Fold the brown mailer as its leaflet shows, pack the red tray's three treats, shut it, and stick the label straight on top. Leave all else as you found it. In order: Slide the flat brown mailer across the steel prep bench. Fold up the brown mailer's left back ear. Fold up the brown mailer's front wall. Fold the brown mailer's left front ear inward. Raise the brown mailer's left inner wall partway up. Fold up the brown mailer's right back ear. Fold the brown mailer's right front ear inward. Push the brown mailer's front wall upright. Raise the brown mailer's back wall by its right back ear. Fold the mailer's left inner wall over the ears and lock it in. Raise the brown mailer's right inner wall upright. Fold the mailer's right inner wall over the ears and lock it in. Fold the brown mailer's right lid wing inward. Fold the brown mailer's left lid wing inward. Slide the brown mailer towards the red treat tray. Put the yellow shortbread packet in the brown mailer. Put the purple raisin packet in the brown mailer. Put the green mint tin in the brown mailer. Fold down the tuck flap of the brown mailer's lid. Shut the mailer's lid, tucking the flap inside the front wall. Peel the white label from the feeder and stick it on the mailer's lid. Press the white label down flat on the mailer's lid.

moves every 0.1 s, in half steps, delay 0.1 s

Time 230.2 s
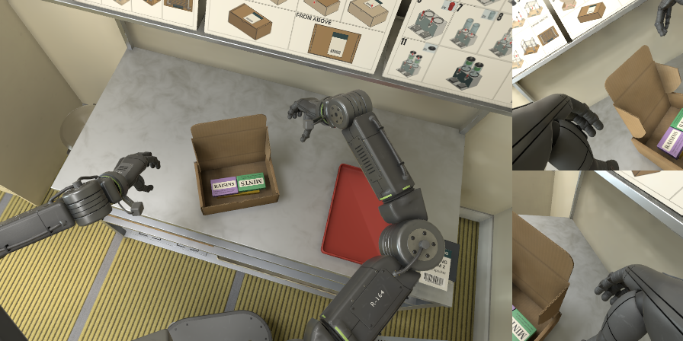C567 R527705369478596483467509594062t513502604i518577606m503577606r489577602l477577591e575675287 L443703334525596513483518403040t513487604i518435605m503434606r489434603l477432592e360675271

R499498498 L617462551501486494500
L608468566501486494500
L591478588501486494500
L572486606502484496500
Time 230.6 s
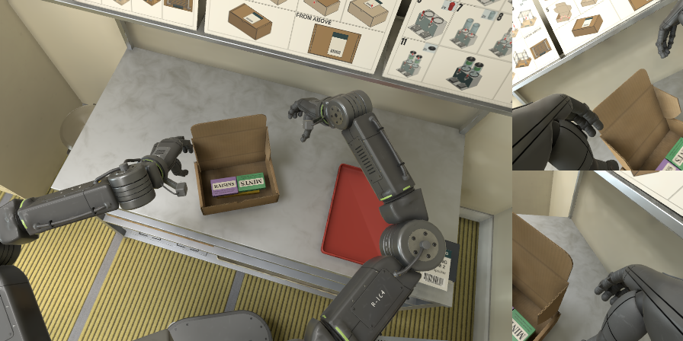C567 R528705369478596484467509594062t513502604i518577606m503577606r489577602l477577591e575675287 L463697342526595515492518402040t513487604i518435605m503434606r489434603l477432592e379671285

L555496620502486496500e606500539
L543506623504486495500e605504533
L531526605504488495500
L518546580
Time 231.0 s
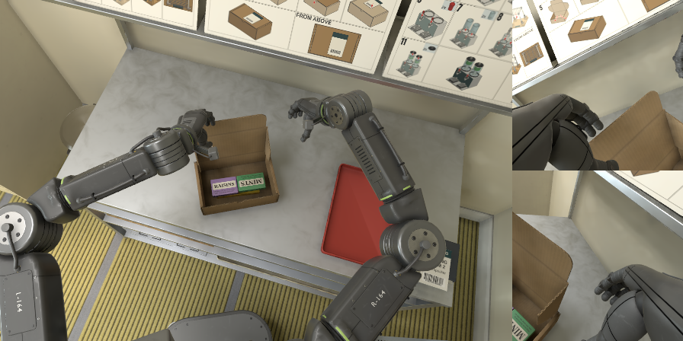C567 R528705369478596484468509594062t513502604i518577606m503577606r489577602l477577591e575675287 L474696361527595517500517402040t513487604i518435605m503434606r489434603l477432592e397670292

L507562549503494498500
L499568527
L495552511
L495530503
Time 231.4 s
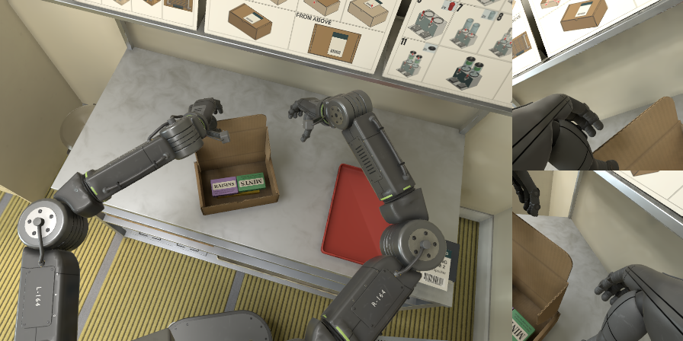C567 R528705369478596484468509594062t513502604i518577606m503577606r489577602l477577591e575675287 L477704371528594518504518402040t513487604i518435605m503434606r489434603l477432592e405675294

hold
Lt500498500i500503500m500504499r500503500l500502500
Lt500495500i500505500m500506499r500506500l500504500
Ll500504500
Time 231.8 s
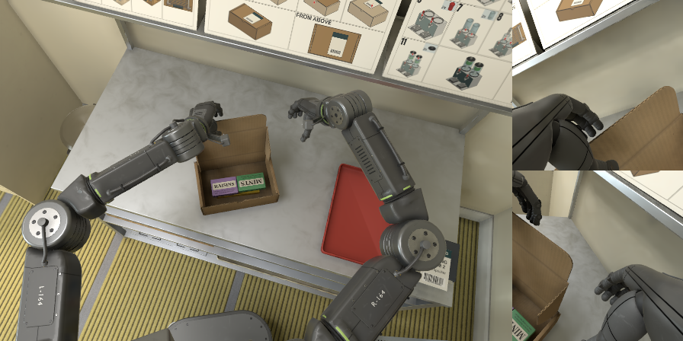C567 R528705369478596484467509594062t513502604i518577606m503577606r489577602l477577591e575675287 L477708372528594519504519402039t513486604i518435605m503435606r489435603l477433592e405677294

Lt500496500i500504500m500505500r500506500l500504500
Lt500497500i500504500m500504500r500506500l500504500
Lt500497500i500504500m500504500r500506500l500504500
Lt500497500i500504500m500504500r500506500l500504500
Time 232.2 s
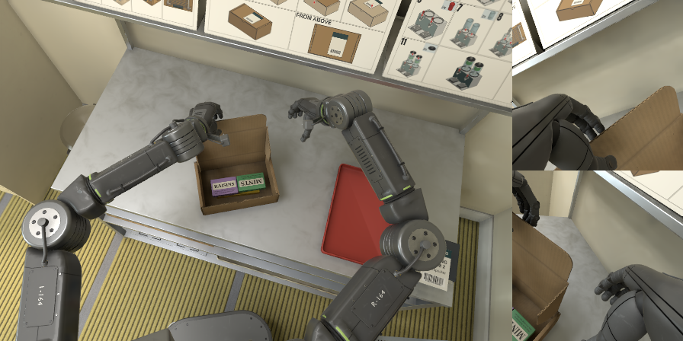C567 R528705369478596484468509594062t513502604i518577606m503577606r489577602l477577591e575675287 L477708372528594519504519402027t513481604i518441605m503442605r489442603l477438592e405677294

Lt499497500i500504500m500504500r500506500l500505500
Lt499497500i500504500m500504500r500506500l500505500
Lt500496500i500504500m500504500r500506499l500505500
Lt500496500i500504500m500504500r500506499l500505500
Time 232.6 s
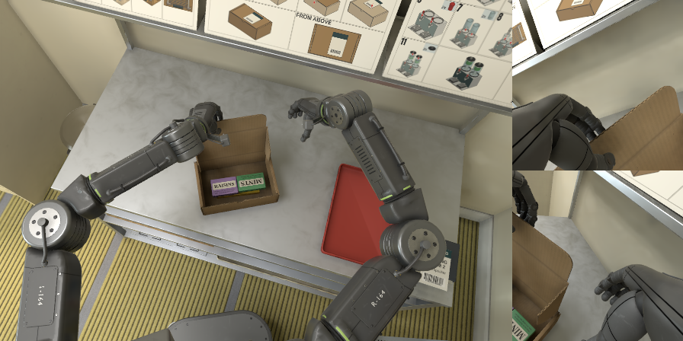C567 R528705369478596484467509594062t513502604i518577606m503577606r489577602l477577591e575675287 L477708372528594519504519402019t512478604i518446605m503447605r489450603l477444592e405677294

Lt500496500i500504500m500505500r500506500l500505500
Lt500496500i500504500m500505500l500505500
Lt500496500i500505500m500505500l500505500
Lt500496500i500505500m500505500l500505500
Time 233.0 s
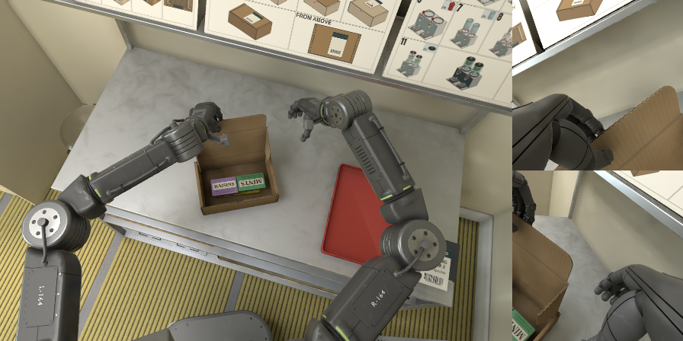C567 R528705369478596484467509594062t513502604i518577606m503577606r489577602l477577591e575675287 L477708372528594519504519402009t513473604i518451605m503453605r489457602l477450592e405677294

Lt500496500i500505500m500504500l500504500
Lt500496500i500505500l500503500
Lt500499500i500501500r500502500l500503500
Lt501488495i499507496m501503498r500504500l500505500
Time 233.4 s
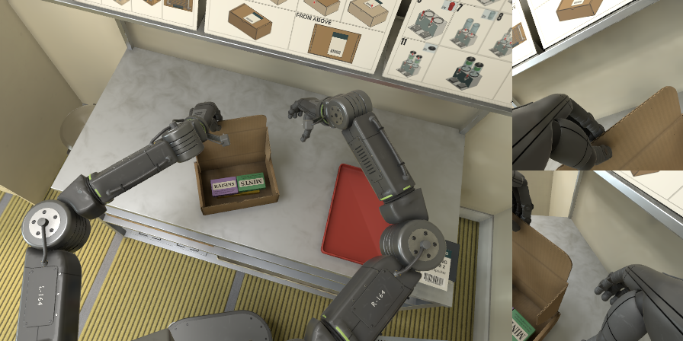C567 R528705369478596484467509594062t513502604i518577606m503577606r489577602l477577591e575675287 L477708372528594519504519402001t513470605i518455606m503457605r489458602l477456592e405677294

Lt503476489i498513494m501506497
Lt504470484i498517491m501508495
Lt503472485r501505497
Li500518491m500509495r502506497
